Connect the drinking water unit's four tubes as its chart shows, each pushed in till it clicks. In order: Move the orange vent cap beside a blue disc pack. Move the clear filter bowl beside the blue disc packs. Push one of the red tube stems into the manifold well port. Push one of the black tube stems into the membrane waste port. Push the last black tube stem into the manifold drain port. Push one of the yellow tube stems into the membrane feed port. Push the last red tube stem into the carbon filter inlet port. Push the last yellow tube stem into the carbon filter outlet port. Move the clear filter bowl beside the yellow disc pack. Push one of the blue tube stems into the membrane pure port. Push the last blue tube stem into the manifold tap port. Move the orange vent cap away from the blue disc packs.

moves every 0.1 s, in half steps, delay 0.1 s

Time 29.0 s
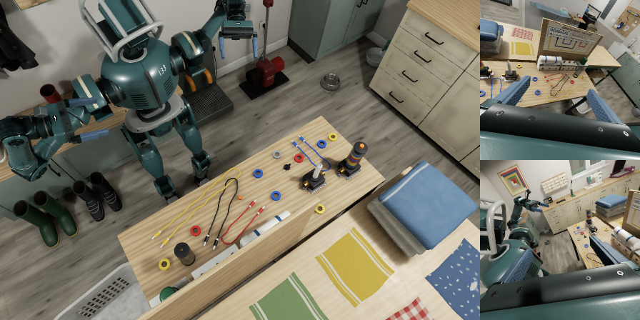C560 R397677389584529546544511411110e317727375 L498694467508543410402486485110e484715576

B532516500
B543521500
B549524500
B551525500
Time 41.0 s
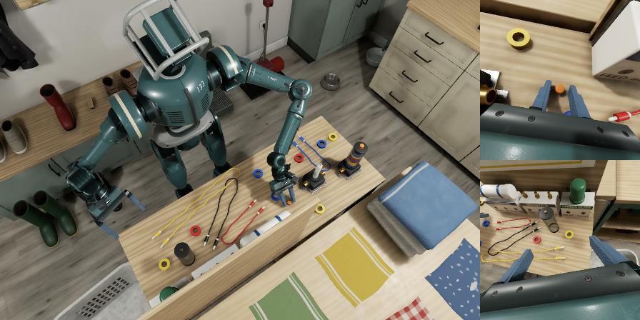C560 R403752332552576461441500420110e338766387 L552814372531577443412500453035e559737465

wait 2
L500492500
L500478502
L498464502
L498456504
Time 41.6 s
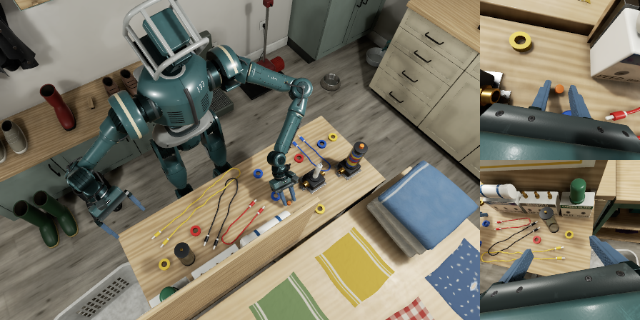C560 R403752332552577461441500420110e338766387 L552811373531576443412500453035e560736466

L498452504
L498450504
L498456502e505472506
L498466502
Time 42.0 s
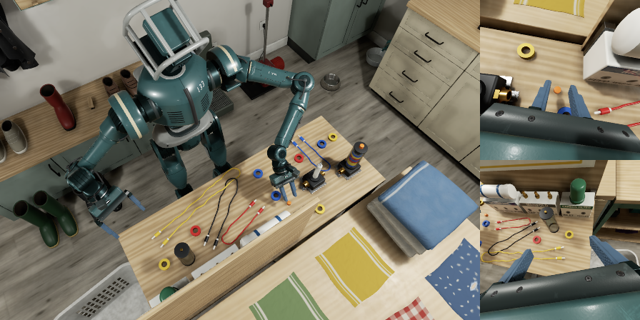C560 R403752332552576461441500420110e338766387 L551800373531576443412500453035e561731469

L498480502
L500492500
hold
hold
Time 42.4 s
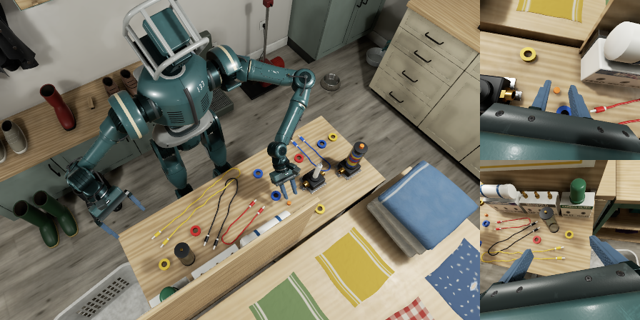C560 R403752332552577461441500420110e338766387 L551796374531577443412500453035e562728469

R517508492500502500474 L501478506500502500500
R539516486 L504454516500506500500
R558524480500504500500 L508434521500508500500
R570530475 L509422525500510500500
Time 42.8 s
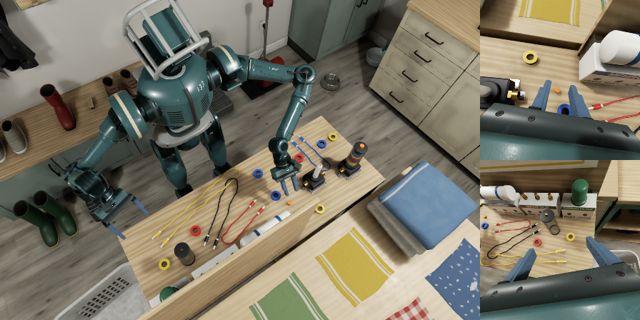C560 R411756329551577461439500421089e338763384 L552787377529576442410500456035e563723475

R575532470500504500500 L507412529500510500500
R579534470500506500500e521476452 L507408529500510500500e502454554
R579534470498506500500e535494452 L507406529500512500500
R574536472498506498500 L509408529500512500500
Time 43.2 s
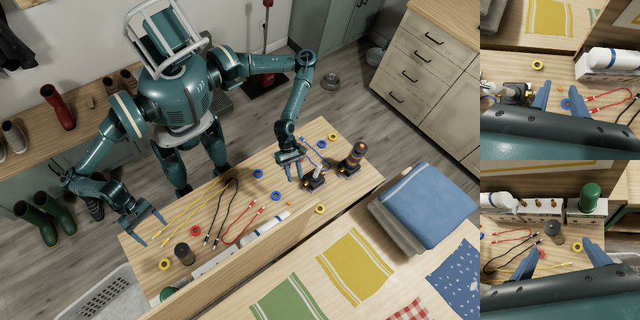C560 R428763323549577459436499423084e342758374 L553767383524576440407500463035e563714487

R564540477500504498500 L509410533500512500500
R550542483500502500500 L510414535502512500500
R533538489500502500500 L511430545502514500500
R517532494 L514450559500518500500
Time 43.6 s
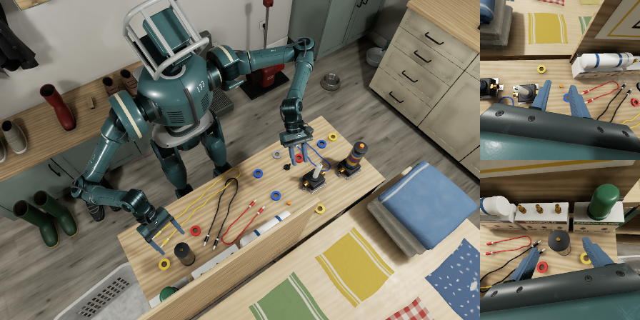C560 R438771319548577458434499425084e350762370 L555750390519576438404501471035e562711495

R508518497 L520470574500520502500
L525486584500522502500
L525496590500524500500
L524500592500524500500
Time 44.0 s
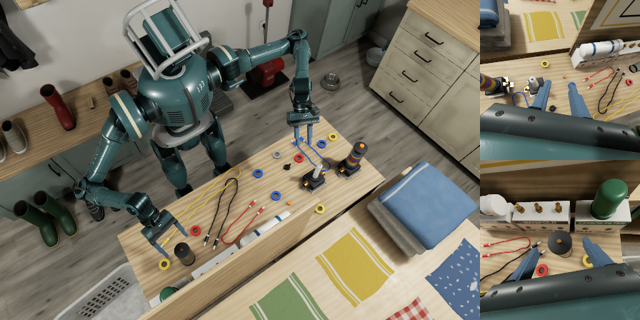C560 R440775318548577457434500425084e352764370 L560745410507576436401500489035e556717519

L524502594500524500500
L526500594500524500500
L526502592500524500500e456534557
L523506586502522500500e461536546
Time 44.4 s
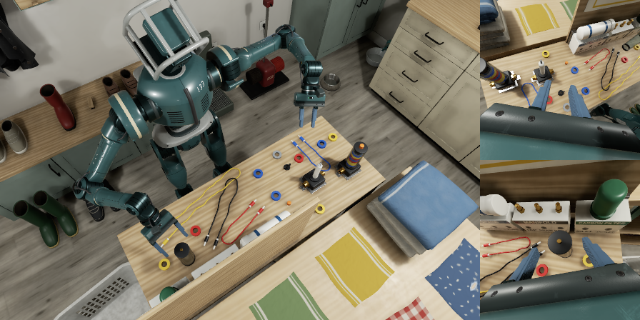C560 R440774318548577457434500425084e352764370 L566745431495576435400500507035e546725535

L520518572502520500500e467526536
L516528557500516498500e471518529
L510532537500512500500
L506528521
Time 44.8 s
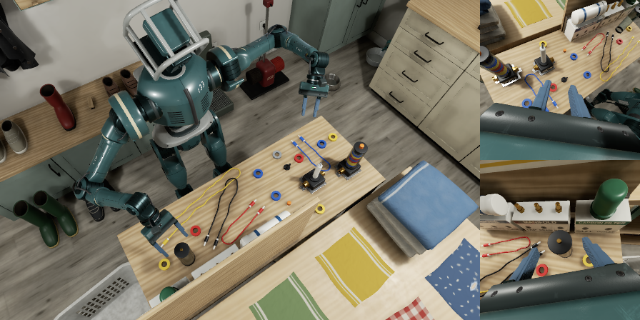C560 R440775318548577458434500425084e352765370 L569749443489576436402500518035e541729540

R500500500 L503518510502502500500
hold
hold
hold
R504514498
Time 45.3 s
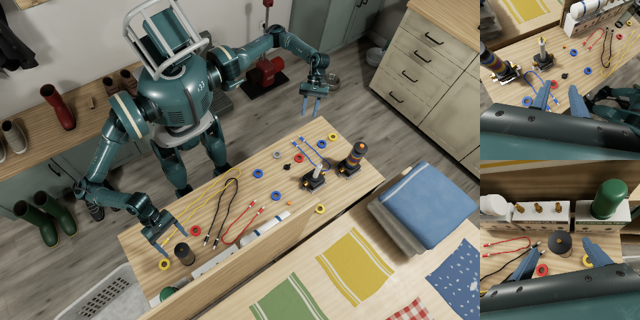C560 R440774318548577457434500425084e352765370 L569752445487576437402500520035e539730542

R507528493
R511538491
R513544489
R515546490
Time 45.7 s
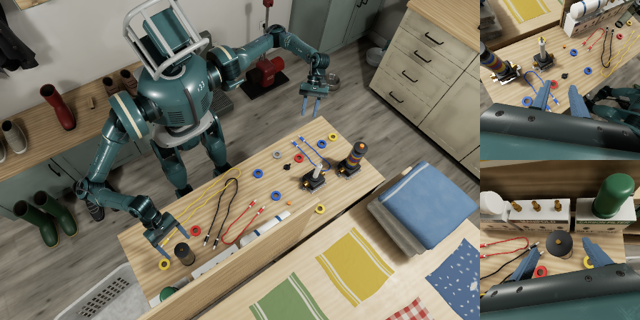C560 R442781317548577458434500425084e353768371 L569752445487577437402500520035e539730542

R513540489
R513534489
R511528489
R511522493
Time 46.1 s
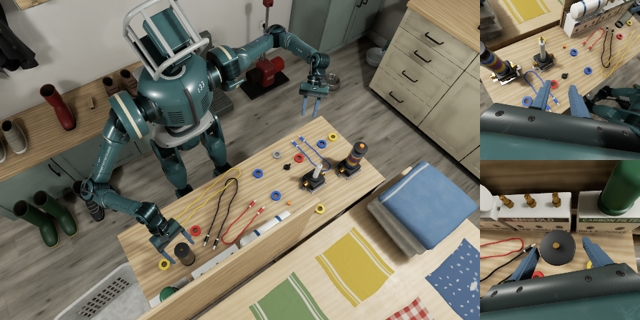C560 R444789314548577458434500425084e356771372 L569752445487577437402500520035e539730542

R508516495
R504508496
hold
hold
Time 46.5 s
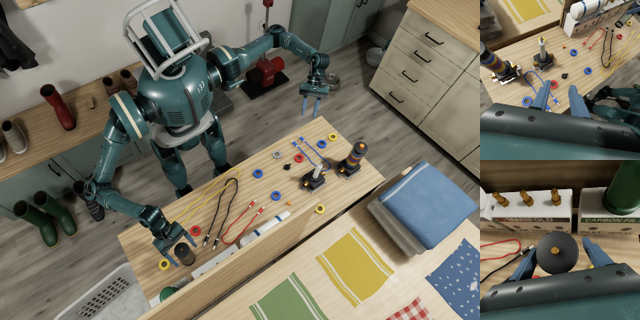C560 R446792313548577457434500425084e357772372 L569752445487577437402500520035e539730542

hold
R500500502500500500497
hold
R500500500500500500497
hold
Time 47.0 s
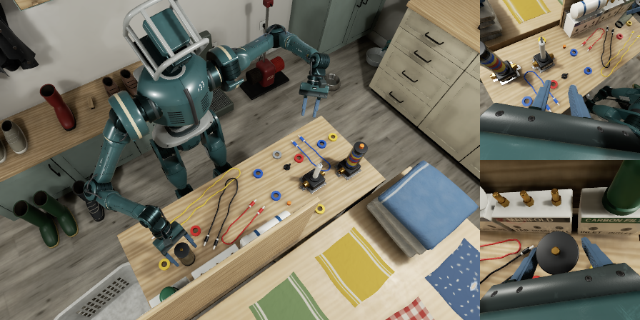C560 R446792313548577457434500425079e357772372 L569752445487577437402500520035e539730542

R500500500500500500497
R500500500
R500500500500500500497
hold
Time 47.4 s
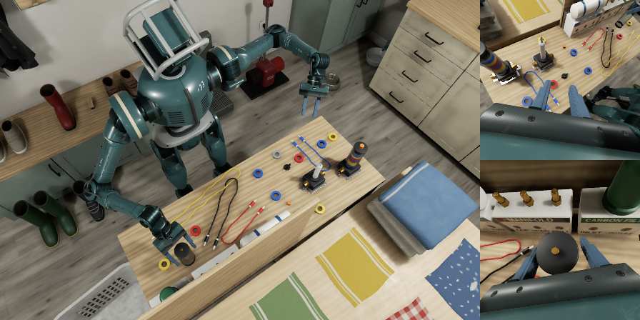C560 R446792313548577457434500425073e357772372 L569752445487577437402500520035e539730542

R500500500500500500497
hold
R500500500500500500497
hold
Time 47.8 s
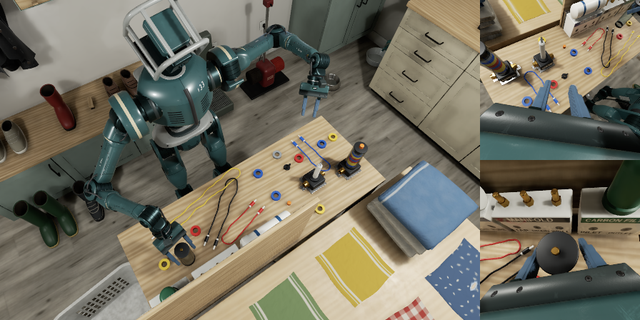C560 R446792313548577457434500425070e357772372 L569752445487577437402500520035e539730542

R500500500500500500497
hold
R500500500500500500497
hold
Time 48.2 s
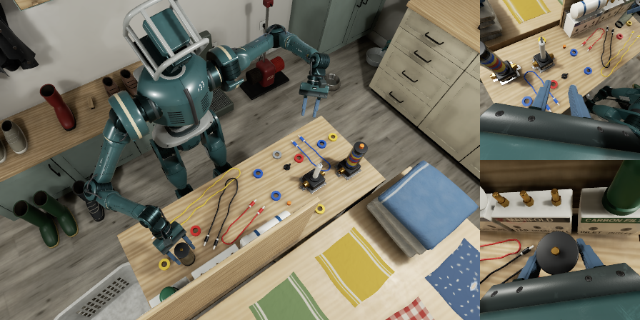C560 R446792313548577457434500425061e357772372 L569752445487577437402500520035e539730542

R500500500500500500497
hold
R500500500500500500497
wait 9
R500494500
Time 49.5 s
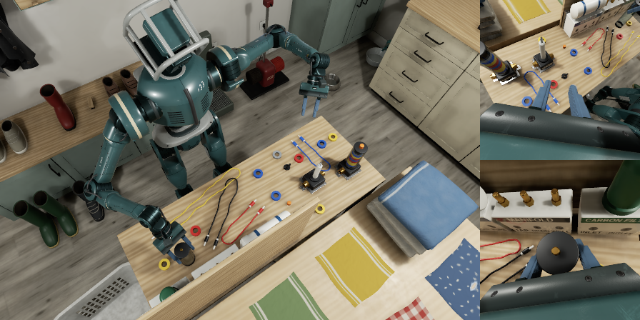C560 R446792313548577457434500425057e357772372 L569752445487577437402500520035e539730542

R500484500
R502474500
R504468504
R513468513
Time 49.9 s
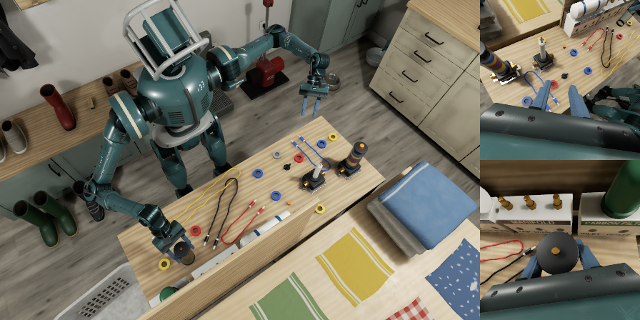C560 R446788314548577457434500425057e358770371 L569752445487577437402500520035e539730542

R527474525500496500500
R544484540500494500500 L500502500
R560492552500492500500
R567496561500492500500
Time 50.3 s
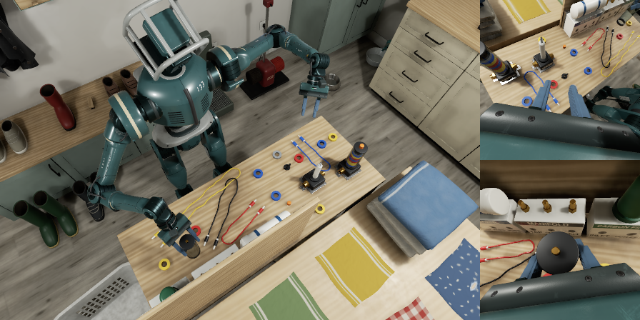C560 R455784322550577459437500422057e364772369 L569752445487577437402500520035e539730542

R569498565500490500500
R571500565500490500500e561524504
R573500565500490500500
R571500565500490500500
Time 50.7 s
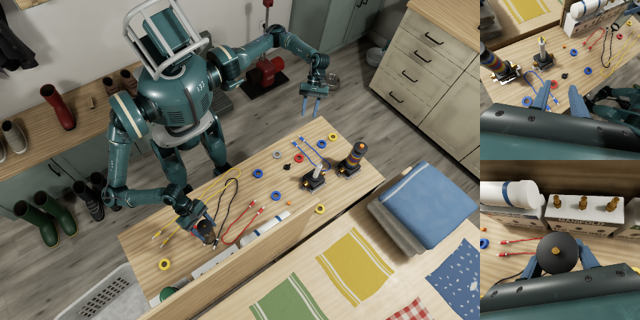C560 R471784336552577463443500418057e378777369 L569752445487577437402500520035e539729542

R571500563500490500500
R571500563500490498500
R569500565500492498500
R569498565500492500500
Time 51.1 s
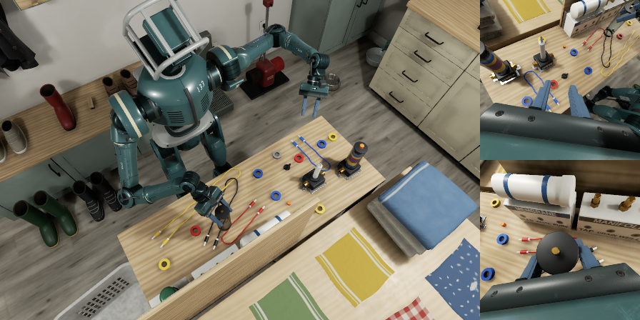C560 R486784350555576466449500414057e392780370 L569753445487577437402500520035e539729542

R571498565500490500500e569498503
R571498565500490500500e561486492
R571500565500490500500e559474484
R571500563500490500500e561466484
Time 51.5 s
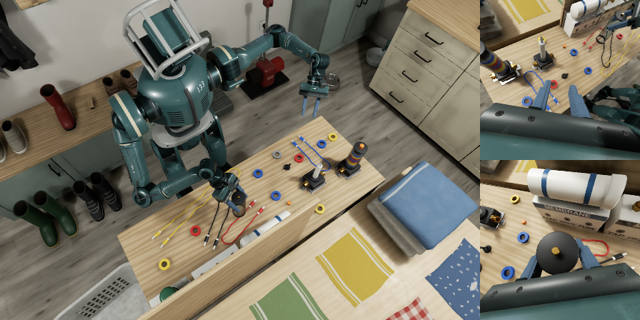C560 R500784363557576470454499411057e403779370 L569752445487577437402500520035e539730542

R569498565502490500500e562458481
R569498565502490500500e565462489
R569500563500490498500e566464499 L500500500
R569498565500492498500e569462505
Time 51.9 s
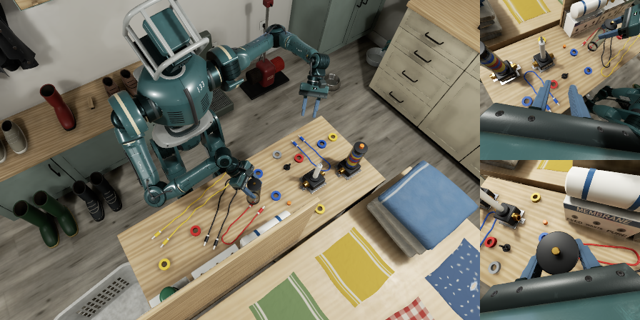C560 R518784379559577475461500408057e421769367 L569753445487577437402500520035e539730542

R569498565500492500500e571456509
R569500565500490500500e568462517
R569498563500490500500e567458521
R562502558500490500500e559466526
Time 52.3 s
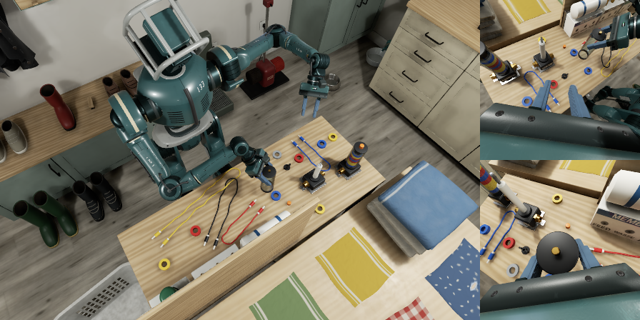C560 R533784393561577479468499405057e436759370 L569752445487577437402500520035e539729542

R551508547500492498500e547470523
R536516535e532478515
R520524518502498500500e517486508
R509526509e506492501
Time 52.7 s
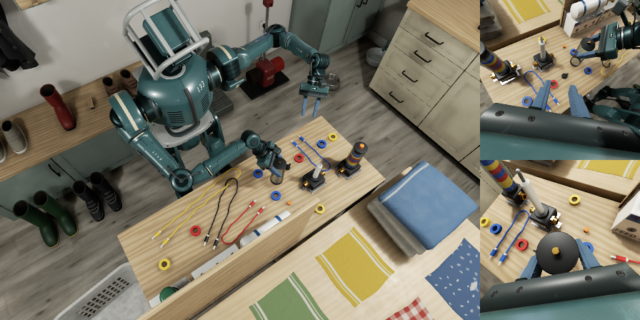C560 R542787401561577481471500404057e444755374 L569752445487577437402500520035e539729542

R502522504500498500500e502492496
R500516500e500496496
Re500498498
hold
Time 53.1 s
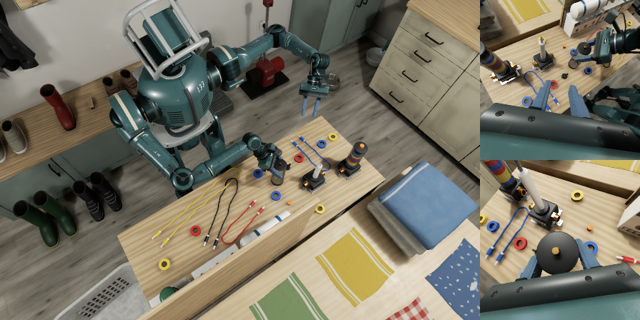C560 R542791402562577482472500404057e444753374 L569752445487577437402500520035e539729542

hold
R500502500
R500504500
R500508500
R500508500
R500508500
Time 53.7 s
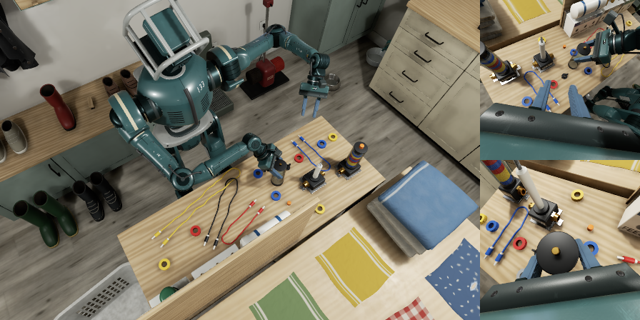C560 R542792402562577482472500404057e444754374 L569752445487577437402500520035e539729542

R500506500
R500500500
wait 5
R500500500500500500527
hold
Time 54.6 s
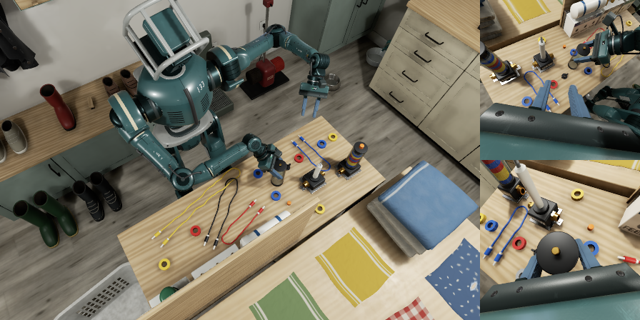C560 R542792402562577482472500404057e444754374 L569752445487577437402500520035e539729542

hold
hold
hold
hold
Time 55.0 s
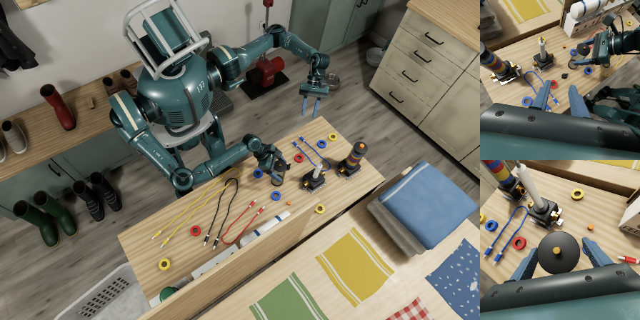C560 R542792402562577482472500404084e444754374 L569752445487577437402500520035e539729542

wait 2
R498496500
R492486503
R486474503
R481464506
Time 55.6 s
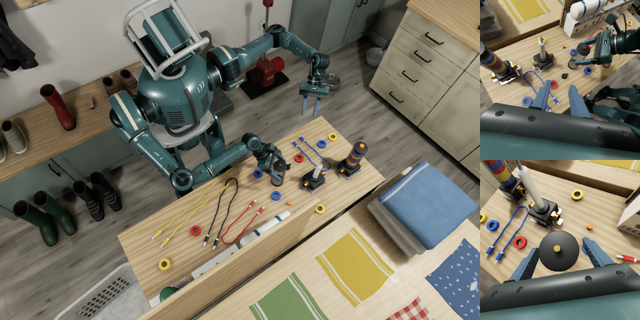C560 R541789402562577482472500404084e443753373 L569752445487577437402500520035e539729542

R477456506
R475452509
R473450509
R475452507
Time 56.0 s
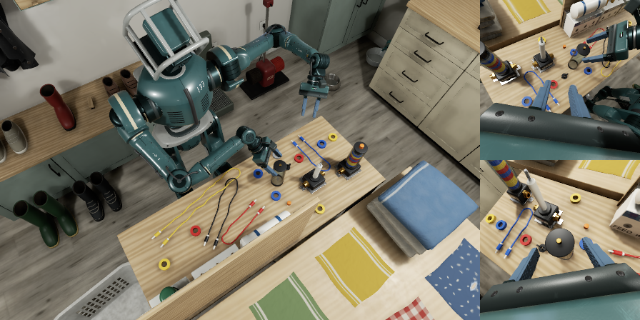C560 R535779404562576482472500404084e442750369 L569752445487577437402500520035e539729542

R477456506
R481464506
R486474505
R494488503
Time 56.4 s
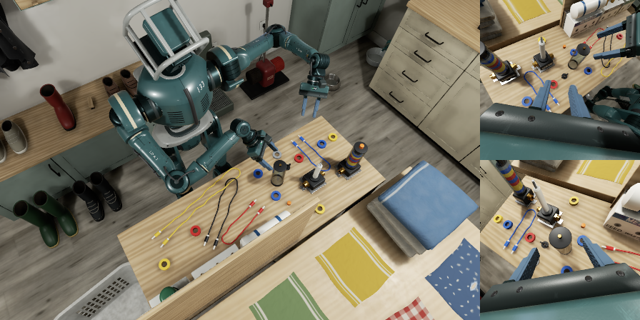C560 R531772405562576482472500404084e442747368 L569752445487577437402500520035e539729542

hold
hold
R497506490500492500460
R492514483500484500460
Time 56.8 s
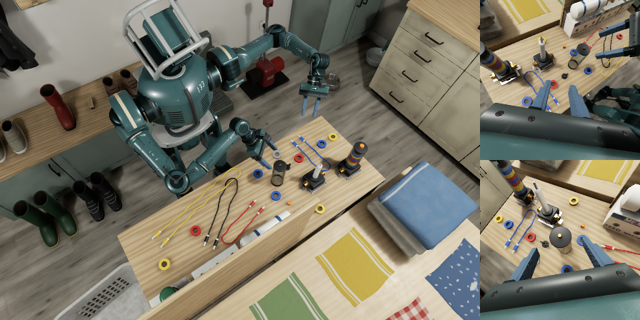C560 R530771404562577483474499403079e441747367 L569752445487577437402500520035e539729542

R485522473500476500460
R483526468500470500460
R480530464500466500468
R480532464500464500500
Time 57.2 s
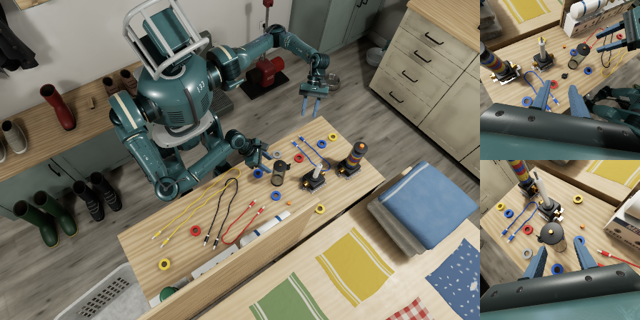C560 R527777398564576496495499400043e430749359 L569752445487577437402500520035e539729542

R478532464500464502500
R478530464500466502500
R478530462500466500500
R478530462500464500500
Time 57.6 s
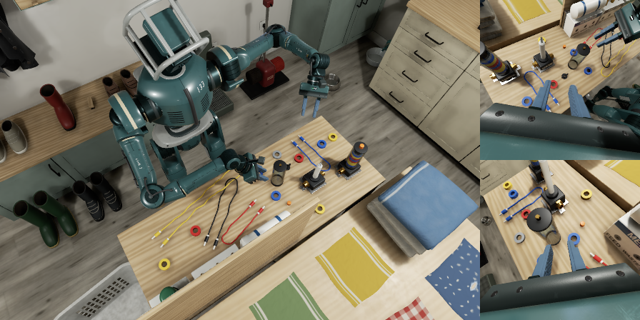C560 R522783390563577514522499402029e418750354 L569752445487577437402500520035e539729542

R478530462500464500500
R478530464500464500500
R476530464500464500500
R476530462500464500500
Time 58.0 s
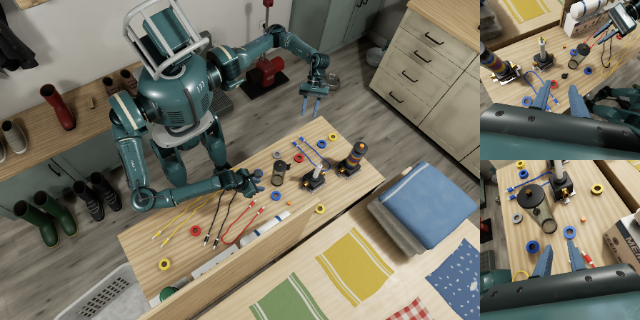C560 R518789382558577528544500410029e413750352 L569752445487577437402500520035e539729542

R476532464500464500500
R476534466500466500500
R479538470500470500500
R481542474500472500500
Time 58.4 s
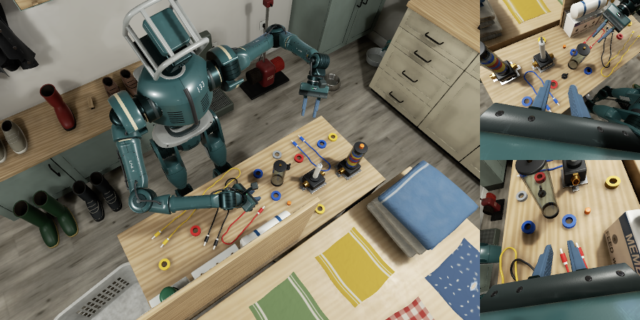C560 R512796375549576542565500424029e411752352 L569752445487577437402500520035e539729542

R486540479498478500500
R491534487498486500500
R495520494
R500506498500498500500
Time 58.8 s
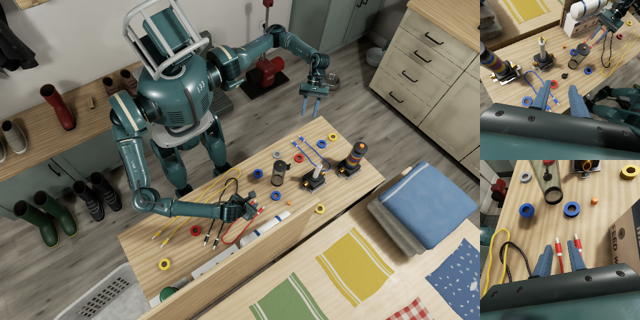C560 R510805371542576549575500434029e412755354 L569752445487577437402500520035e539729542

hold
hold
hold
R498510504
R497522510500502502500
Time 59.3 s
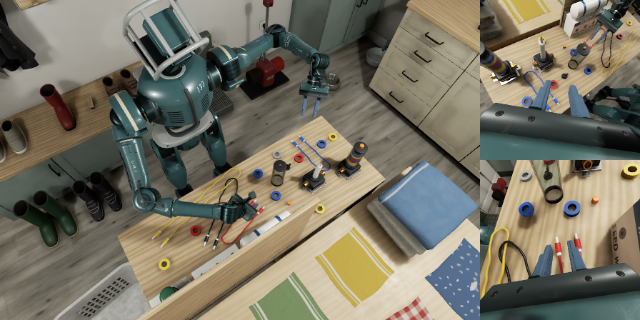C560 R510805371542576549576500435029e413755354 L569752445487577437402500520035e539729542

R497530512
R497532512
R499530506498502500500
R498524502
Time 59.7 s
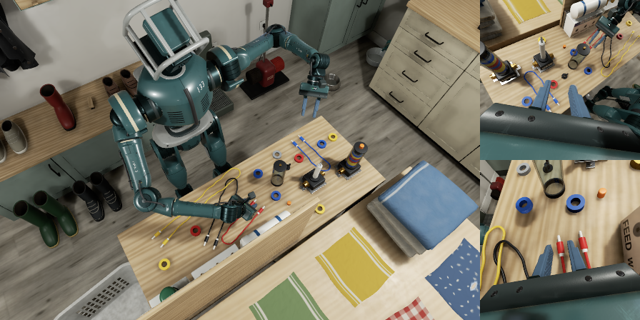C560 R509811373542577548575500434029e412758356 L569752445487577437402500520035e539729542

R500520500500500500500
R500516500
R500508500
hold
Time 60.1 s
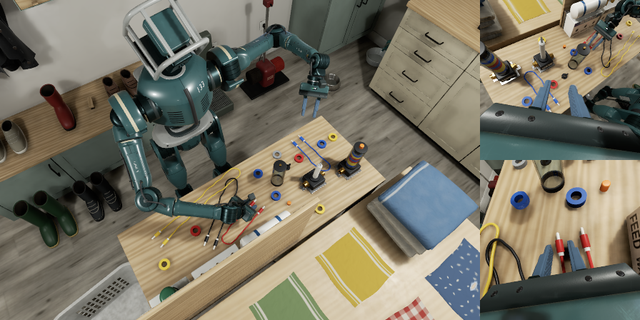C560 R509815373542577548575500434029e413760357 L569752445487577437402500520035e539729542

hold
R500500500500500500471
hold
hold
hold
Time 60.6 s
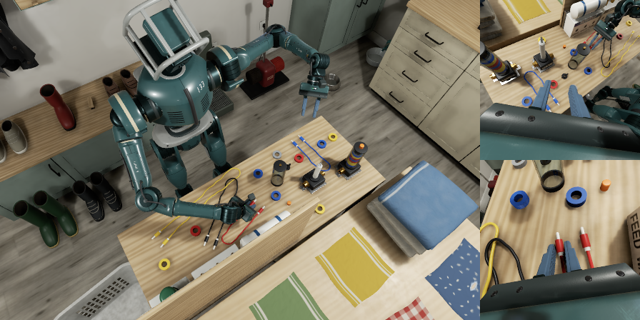C560 R509815373542577548575500434014e413760357 L569752445487577437402500520035e539729542

hold
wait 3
R500496500
R500484500
R500468498500502500500
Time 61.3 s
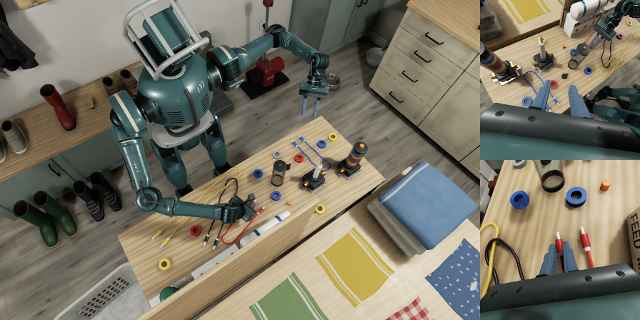C560 R509815373542577548575500434013e413760357 L569752445487577437402500520035e539729542

R498444496500504500500
R496424496500506500500
R495408494500508500500
R495400492500508500500
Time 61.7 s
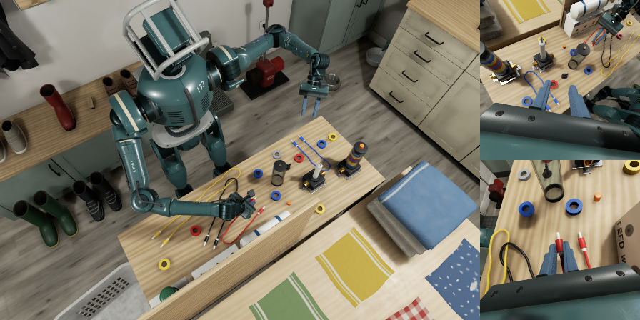C560 R508804373544577546573500431013e410755353 L569752445487577437402500520035e539729542

R495396492500510500500
R493396493500510500500
R493396493502508500500
R493396493502508500500
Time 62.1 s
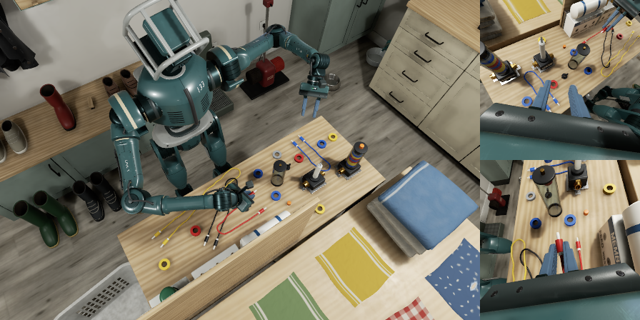C560 R507781371547577543568500426013e407745349 L569752445487577437402500520035e539729542

R493398493500510502500
R493396493500510500500
R495396492500510500500
R493398493500510500500
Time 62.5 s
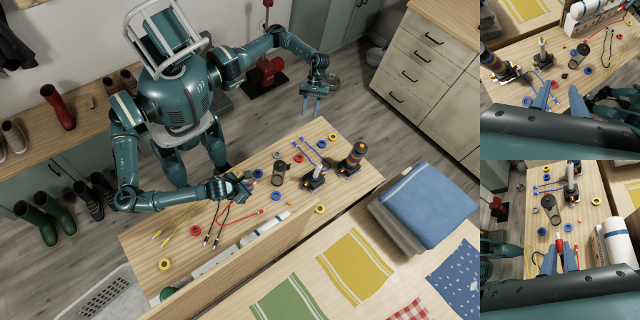C560 R506758369550577540562500422013e406734346 L569752445487577437402500520035e539729542

R493396493500510500500
R493398493500510500500
R489406489500512500500e500442500
R482418482500516500500e488448499 Le500500500
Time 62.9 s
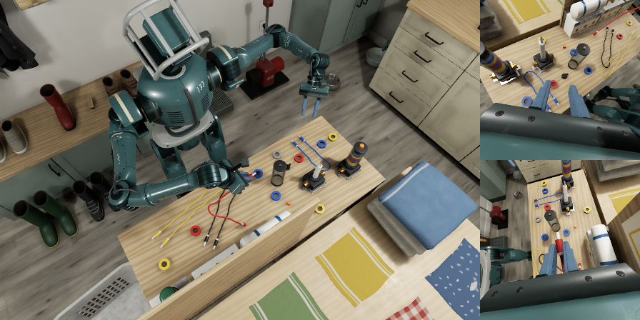C560 R504733367553577535555500416013e406719345 L569752445487577437402500520035e539730542

R471438471500520500500
R460458462500526500500
R449478453500532500500
R442488448500534500500
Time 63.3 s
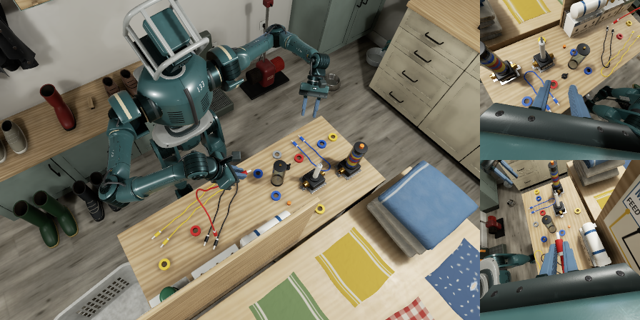C560 R497721360558577525539500408012e397714344 L569752445487577437402500520035e539729542

R440492446500534500500
R440492446500536500500
R442492448500536500500
R443494450500536500500
